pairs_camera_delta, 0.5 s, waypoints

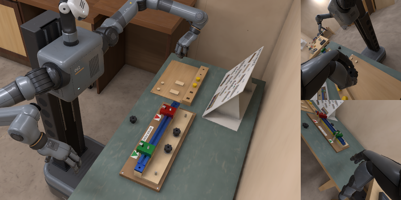R -328 232 1161, -6 71 70, 99 11 -2, 96, tips 17 -13 122, 29 106 123, 6 107 125, -18 107 121. L 180 -268 1767, -6 70 71, 72 -46 52, 27, tips 17 -25 123, 25 -69 125, 6 -68 125, -13 -41 57. Camera 1179, 6 -71 -70

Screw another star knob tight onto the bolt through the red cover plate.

R: position x=+0 y=+0 z=+0 thumb thumb_x=+0 thumb_y=+0 thumb_z=+0 index index_x=+0 index_y=+0 index_z=+0 middle middle_x=+0 middle_y=+0 middle_z=+0 ring ring_x=+0 ring_y=+0 ring_z=+0 | L: position x=+6 y=+83 z=-98 rotation rx=+0.8 ry=-13.3 rz=-13.4 grip=-15 thumb thumb_x=+1 thumb_y=-18 thumb_z=-5 index index_x=-1 index_y=+10 index_z=-2 middle middle_x=+0 middle_y=+10 middle_z=-3 ring ring_x=+0 ring_y=-1 ring_z=-1
